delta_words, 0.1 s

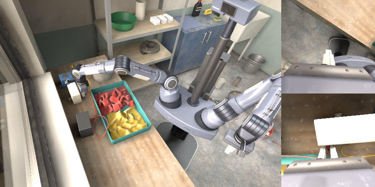R -343 988 843, -4 100 -2, -49 0 87, 12. L 477 754 340, 0 100 0, -81 0 58, 0. Base. Camera 1042, 6 75 66, 100 -8 0

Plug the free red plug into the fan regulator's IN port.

R left 9 up 1 near 7 tipnear 1 tipleft 1 close 12 L right 0 tipaway 0 B500500500
